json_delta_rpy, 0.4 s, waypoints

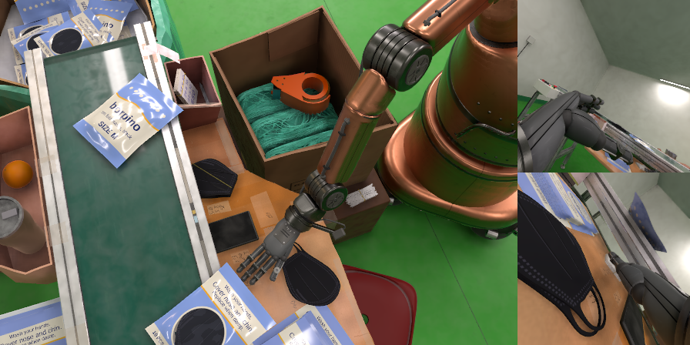R 647 -444 613, 25 -22 -94, 87 -37 32, 21, tips 47 87 62, 22 118 84, 3 124 92, -15 121 82. L 527 121 855, 15 -99 5, -92 -16 -36, 81, tips 13 10 103, 18 -89 104, 3 -89 105, -11 -90 102. Camera 928 -362 1731, -39 -15 -91, -35 94 0

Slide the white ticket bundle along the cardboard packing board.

{"right": {"position": {"x": 29.6, "y": -3.5, "z": -12.4}, "rotation": {"roll": -1.7, "pitch": 1.6, "yaw": 2.2}, "grip": 0.28, "thumb": {"thumb_x": 0.0, "thumb_y": 0.1, "thumb_z": 0.0}, "index": {"index_x": 0.3, "index_y": 2.0, "index_z": -2.8}, "middle": {"middle_x": 0.0, "middle_y": 5.2, "middle_z": -6.3}, "ring": {"ring_x": -0.1, "ring_y": 0.0, "ring_z": 0.0}}, "left": {"position": {"x": -0.1, "y": 0.1, "z": 0.1}}}
